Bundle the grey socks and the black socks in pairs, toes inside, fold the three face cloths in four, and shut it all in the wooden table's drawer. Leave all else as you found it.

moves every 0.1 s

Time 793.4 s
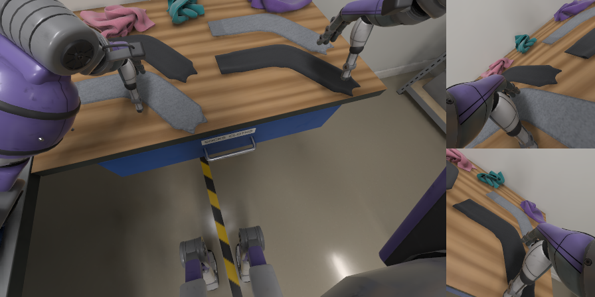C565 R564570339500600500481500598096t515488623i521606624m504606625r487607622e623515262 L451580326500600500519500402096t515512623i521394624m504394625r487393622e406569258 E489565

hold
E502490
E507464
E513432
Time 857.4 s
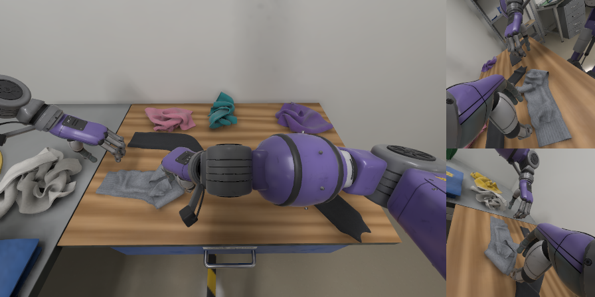C549 R479600307486598512425481563034t515522625i521571625m504571625r487572621e579568291 L423602327500600500401500490052t515486624i521420625m504419625r487419621e387545257 E500550

R507500494501503501500 L528501509t500501500i501500500m500501500
R508500493501504502500 L530502509500501500500
R509501492501504502500 L529503508500501500500
R509500492502503501500 L528503507500501500500
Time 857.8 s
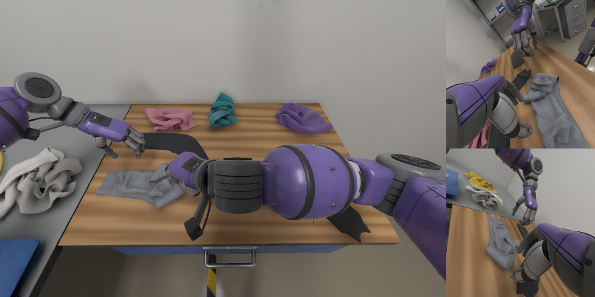C549 R482601304484598515429478567034t515522625i521571625m504571625r487572621e582570288 L436603331500600500400500492051t515486624i521420625m504420625r487419621e390547263 E500550

R509501492502503501500 L527504506500501500500
R509501491501504501500 L527505506500502500500
R510501490502504502500 L524508505500502500500
R510501489503503503500 L523513504500502499500
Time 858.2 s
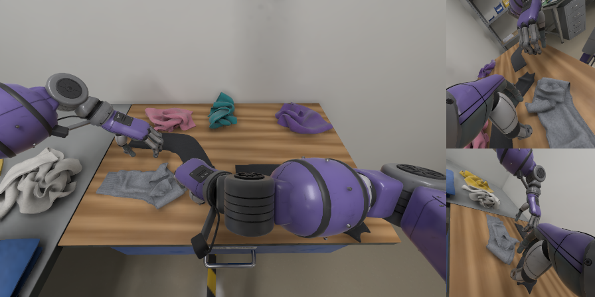C549 R486601300483597518433475570034t515522625i521571625m504571625r487572621e585573284 L447605334500600500400500494052t515487624i521420625m504420625r487419621e394550269 E500550

R510502489503503503500 L520517503500503500500e509506510
R508503490502503502500e507506492 L517519502501503500500
R506503492502502501500 L513516501
R505502494502501501500 L508512501500501500500
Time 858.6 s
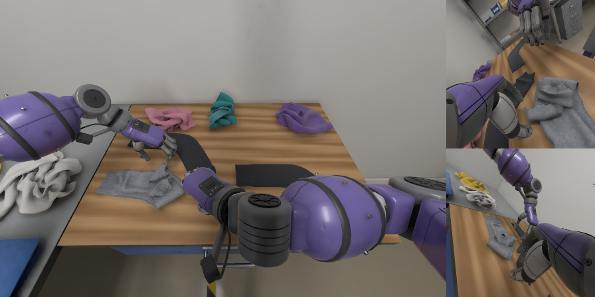C549 R489602296480595523437470572034t515522625i521571625m504571625r487572621e589576280 L455613335500600500400500498052t515487624i521420625m504420625r487419621e398553273 E500550

L504507500500501500500
R501500499
hold
hold
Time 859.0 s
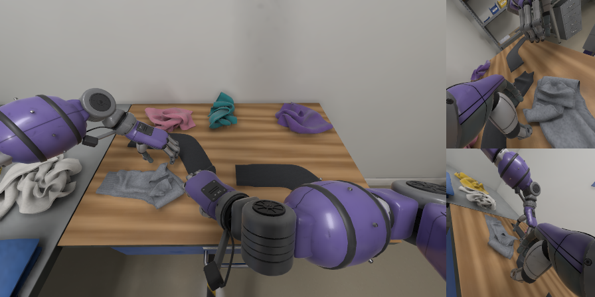C549 R490602295480595524437469572034t515522625i521571625m504571625r487572621e590576279 L456615335500600500400500498052t515487624i521420625m504420625r487419621e399554273 E500550

L500502498
L499504496
L499507495
L499510495
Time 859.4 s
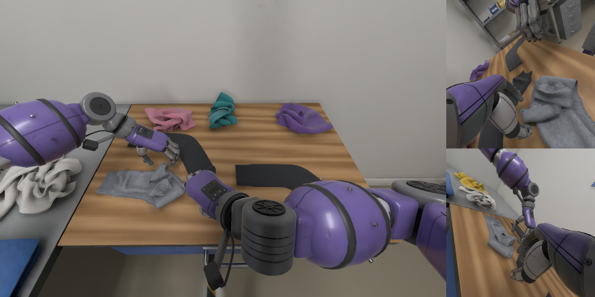C549 R490602295480595524437469572034t515522625i521571625m504571625r487572621e590576279 L456617333500600500400500498052t515487624i521420625m504420625r487419621e399555272 E500550

L499512496
L499511498
L500509499
L500507499
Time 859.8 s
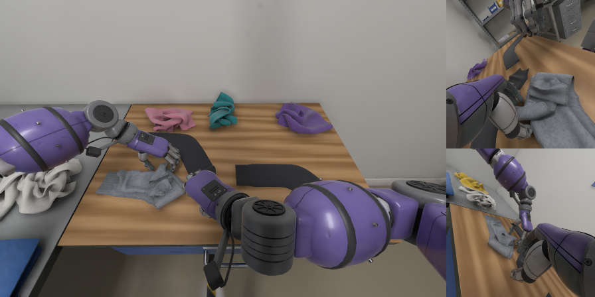C549 R490602295480595524437469572034t515522625i521571625m504571625r487572621e590576279 L456621332500600500400500498052t515487624i521420625m504420625r487419621e399557271 E500550

L500504500
L500501500
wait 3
Lt500497500i500502500m500503500r500503500
Lt500495500i500505500m500505500r500505500
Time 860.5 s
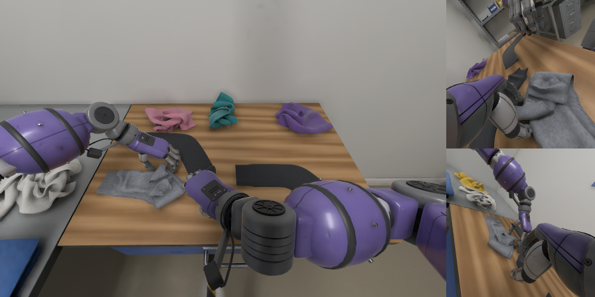C549 R490602295480595524437469572034t515522625i521571625m504571625r487572621e590576279 L456622332500600500400500498049t515485624i521421625m504421625r487421621e399557271 E500550

Lr500505500
Lt500496500i500504500m500505500r500505500
Lt500497500i500504500m500505500r500505500
Lt500497500i500504500m500505500r500505500
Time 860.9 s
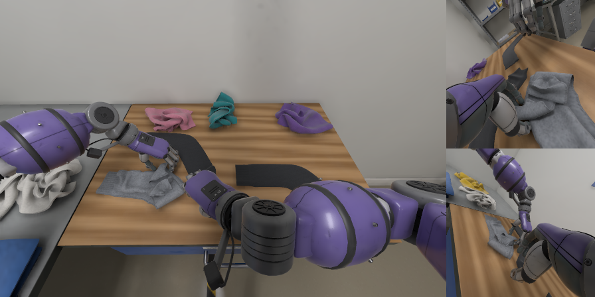C549 R490602295480595524437469572034t515522625i521571625m504571625r487572621e590576279 L456622332500600500400500498038t515480624i521427625m504428625r488427621e399557271 E500550

Lt500497500i500504500m500505500r500505500
Lt500497500i500504500m500505500r500505500
Lt500497500i500504500m500505500r500505500
Lt500497500i500504500m500505500r500505500
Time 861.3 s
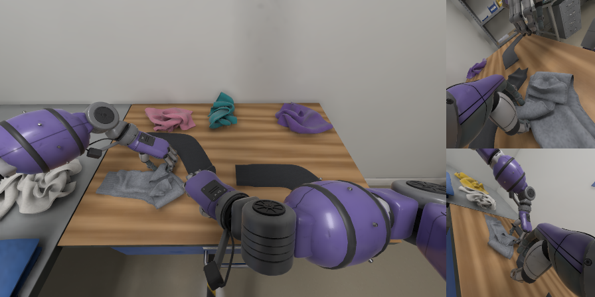C549 R490602295480595524437469572034t515522625i521571625m504571625r487572621e590576279 L456622332500600500400500498029t515477624i521432625m504434625r488434621e399557271 E500550

Lt500496500i500504500m500505500r500505500
Li500504500m500505500r500505500
Lt500496500i500504500m500505500r500505500
Lt500496500i500504500m500505500r500505500
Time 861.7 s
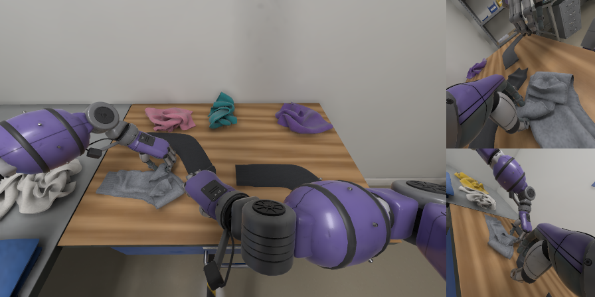C549 R490602295480595524437469572034t515522625i521571625m504571625r487572621e590576279 L456622332500600500400500498019t515473624i521437625m504441625r488440621e399557271 E500550

Lt500496500i500504500m500505500r500505500
Lt500496500i500504500m500505500r500505500
Lt500496500i500504500m500505500r500505500
Lt500496500i500504500m500505500r500505500
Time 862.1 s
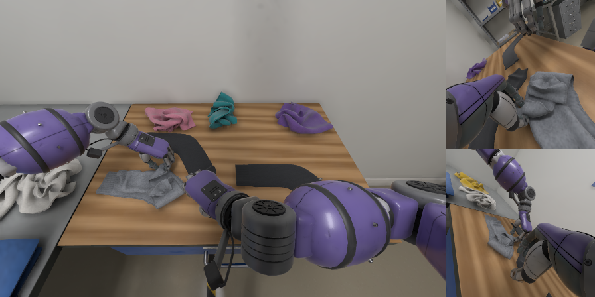C549 R490602295480595524437469572034t515522625i521571625m504571625r487572621e590576279 L456622332500600500400500498009t515468624i521442625m504447625r487446622e399557271 E500550

Lt500496500i500504500m500505500r500505500
Lt500495500i500505500m500505500r500505500
Lt500495500i500505500m500504500r500504500
Lt500495500i500505500
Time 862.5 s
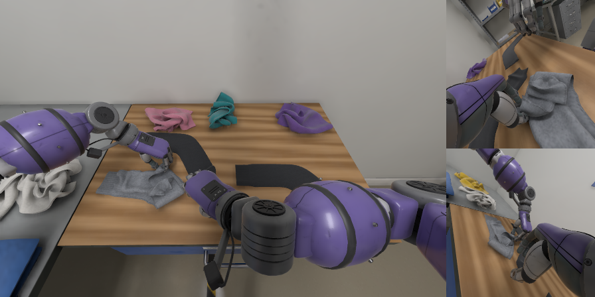C549 R490602295480595524437469572034t515522625i521571625m504571625r487572621e590576279 L456622332500600500400500498000t515464625i522447626m504451626r487452622e399557271 E500550

Lt500494500i500505499
Lt500493500i499506499
Lt500495499i499503499
Lt500488496i499507498m500505498
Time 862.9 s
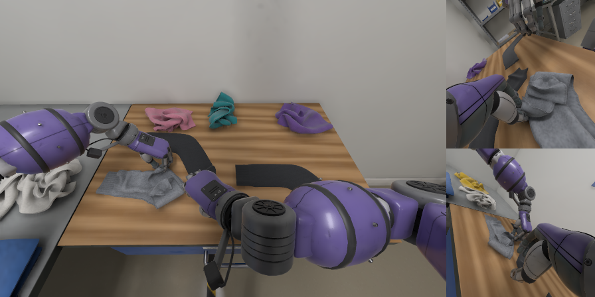C549 R490602295480595524437469572034t515522625i521571625m504571625r487572621e590576279 L456622332500600500400500498000t515463626i521448626m504451627r487453622e399557271 E500550

Lt501479492i499512495m500507496
Lt502474489i498515494m501509495
hold
hold
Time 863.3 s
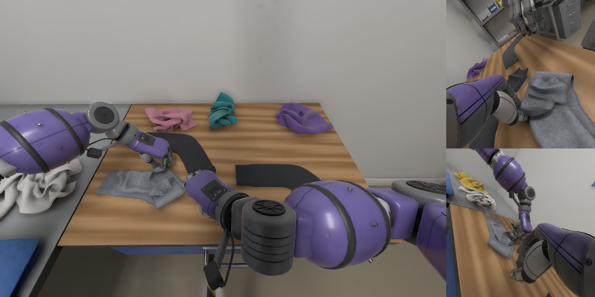C549 R490602295480595524437469572034t515522625i521571625m504571625r487572621e590576279 L456622332500600500400500498000t515462625i518450625m505451626r487453622e399557271 E500550

hold
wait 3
L500497499
L499493499
L498489498
